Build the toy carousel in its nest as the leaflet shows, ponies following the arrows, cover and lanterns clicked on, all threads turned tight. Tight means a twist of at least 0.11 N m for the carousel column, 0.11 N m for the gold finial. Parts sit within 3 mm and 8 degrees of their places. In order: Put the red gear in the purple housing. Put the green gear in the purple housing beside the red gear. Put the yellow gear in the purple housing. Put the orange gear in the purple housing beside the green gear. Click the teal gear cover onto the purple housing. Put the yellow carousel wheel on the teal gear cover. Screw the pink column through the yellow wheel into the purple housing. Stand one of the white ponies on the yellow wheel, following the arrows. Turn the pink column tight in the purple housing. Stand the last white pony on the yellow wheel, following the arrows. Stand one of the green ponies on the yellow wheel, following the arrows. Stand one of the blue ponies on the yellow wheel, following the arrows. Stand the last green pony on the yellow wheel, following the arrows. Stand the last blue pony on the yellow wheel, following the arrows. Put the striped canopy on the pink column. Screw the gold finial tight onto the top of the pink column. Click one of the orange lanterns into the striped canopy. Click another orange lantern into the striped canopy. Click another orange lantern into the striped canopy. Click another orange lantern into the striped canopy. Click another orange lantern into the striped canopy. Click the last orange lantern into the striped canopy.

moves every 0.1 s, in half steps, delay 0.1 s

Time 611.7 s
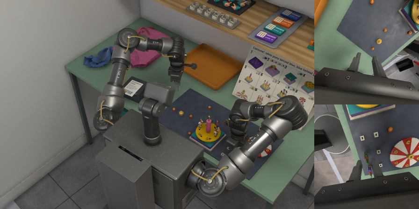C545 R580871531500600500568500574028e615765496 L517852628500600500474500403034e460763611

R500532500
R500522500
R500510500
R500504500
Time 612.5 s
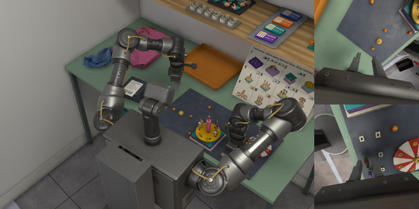C545 R580878531500600500568500574026e616771499 L517852628500600500474500403034e460763611

hold
hold
hold
hold
R500500500500500500504
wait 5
R500490500
R500474500
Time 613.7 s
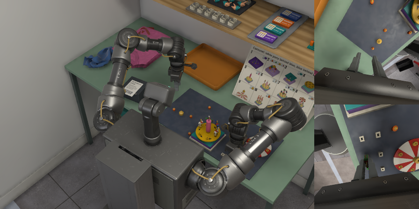C545 R580878531500600500568500574011e616771499 L517852628500600500474500403034e460763611

R495448504
R490426510
R471408528500496500500e461428492
R452404546500490500500e442426510
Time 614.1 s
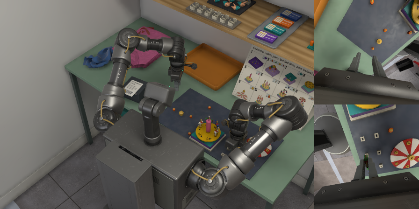C545 R579869532500600501568500574011e615764496 L517852628500600500474500403034e460763611

R431416567499482498500
R416436581498476501500
R410458589498468501500
R414476585500462500500
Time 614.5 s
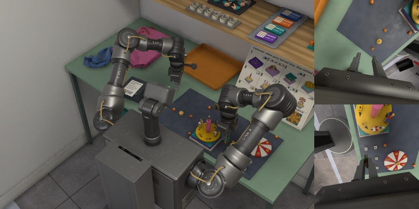C545 R567853544500600500560500580011e602752501 L517852628500600500474500403034e460763611

R429508571502458499500
R445538553501460502500e446522558
R468558533501464502500
R485560517501470502500
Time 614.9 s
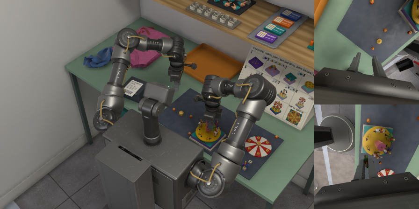C545 R553853558500600499537500593011e588753515 L517852628500600500474500403034e460763611

R497548505501480502500
R500532500500488500500
hold
R499504498502498499500
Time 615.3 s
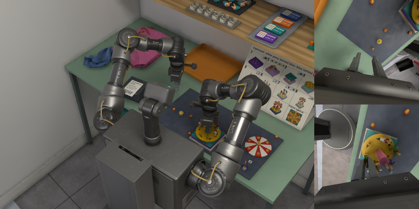C545 R551862560500600500522501598011e586759520 L517852628500600500474500403034e460763611

hold
hold
hold
hold
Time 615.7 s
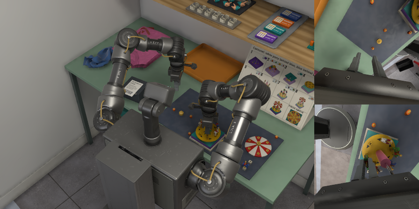C545 R551863560500600500521500598011e586759520 L517852628500600500474500403034e460763611

hold
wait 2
R500508500500498500500
R500518500500496500500
R500522500
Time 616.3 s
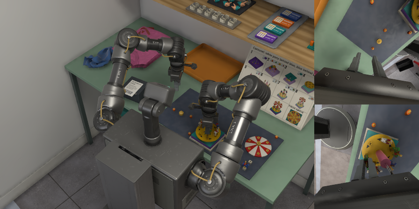C545 R551864560500600500520500598011e586760520 L517852628500600500474500403034e460763611

R502518499
R500512500
hold
R500500500
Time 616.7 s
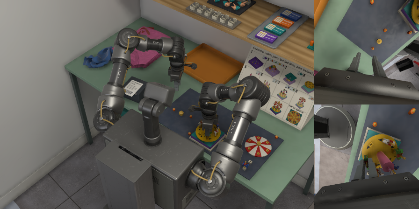C545 R551867560500600500519500598011e586762522 L517852628500600500474500403034e460763611

hold
hold
hold
R500500500500500500510
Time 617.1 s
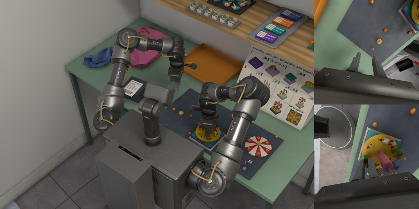C545 R551867560500600500519500598011e586762522 L517852628500600500474500403034e460763611

R500500500500500500509
hold
hold
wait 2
R499488498
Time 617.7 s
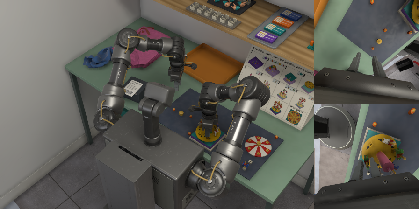C545 R551867560500600500519500598020e586762522 L517852628500600500474500403034e460763611

R500474497
R507454492
R518442484500502500508
R537454466500506500500
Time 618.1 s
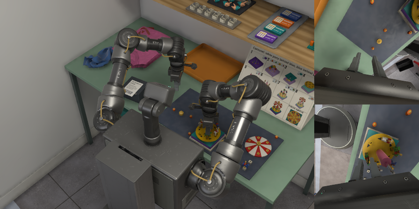C545 R551861559500600500519500598020e586759520 L517852628500600500474500403034e460763611

R556480445500512500500
R577510427498522501500e571496439
R590528414498528501500
R595538407500536500500
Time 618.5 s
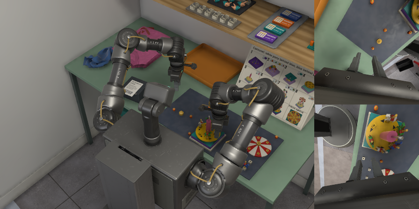C545 R563858548500600500529500596028e596755509 L517852628500600500474500403034e460763611

R595538407500538500500
R590536411500540500500e577524419
R581532421499538498500e572534423
R566526435499534498500e565544431
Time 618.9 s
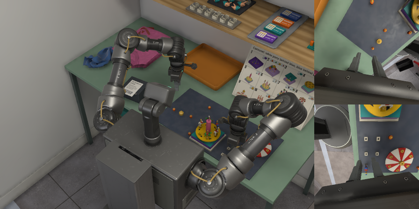C545 R581866531499600501552500585028e613759494 L517852628500600500474500403034e460763611

R553522448499528498500e553540441
R537514466500520500500e532526457
R523508477500512500500e519518472
R510504490500506500500e510512487
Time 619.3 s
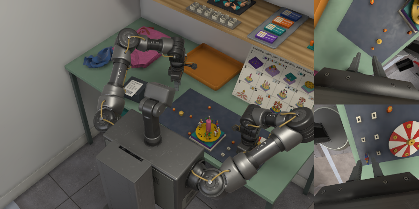C545 R591869522500600501566500575028e623766482 L517852628500600500474500403034e460763611

Re503506498
hold
hold
hold
R500506500
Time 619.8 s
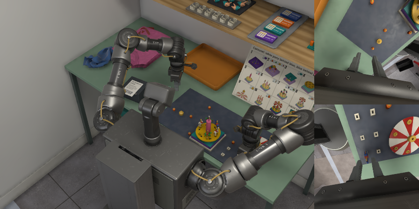C545 R591870521500600500568500574028e625768480 L517852628500600500474500403034e460763611

R501516502
R500530503
R498538501
R500534500
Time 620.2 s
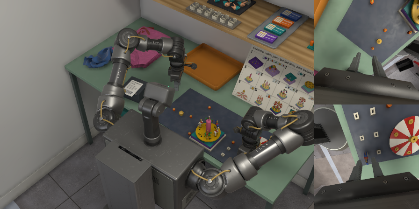C545 R591873521500600500568500574028e625770481 L517852628500600500474500403034e460763611

R500522500
R500510500
hold
hold
